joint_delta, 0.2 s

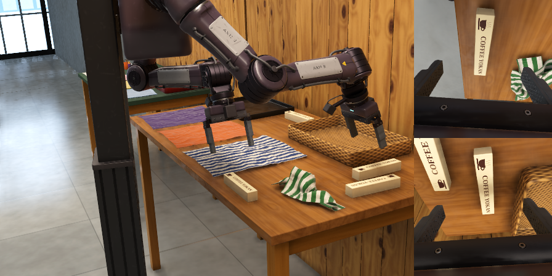R joints 38 18 -35 67 -58 -55 72, 615 -124 125, 33 9 -94, -24 97 0, 110. L joints -16 12 -43 118 -44 -78 11, 229 -65 127, 8 -34 -94, 97 23 0, 110. Torso joints 879. Base. Camera -30 -1403 588, 13 94 -30, 99 -16 -6

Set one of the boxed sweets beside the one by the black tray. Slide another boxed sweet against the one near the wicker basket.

R507489497491498491501500 L501500500499500501500500 B500500500
